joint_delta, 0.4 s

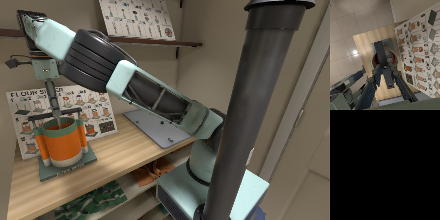R joints -73 59 -86 66 60 99 97, 490 350 247, 0 0 -100, 100 -1 0, 25. Torso joints 346. Base. Camera -167 374 499, 70 -59 -40, -63 -78 6

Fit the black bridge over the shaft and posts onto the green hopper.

R495505505514502487495475 B500500500
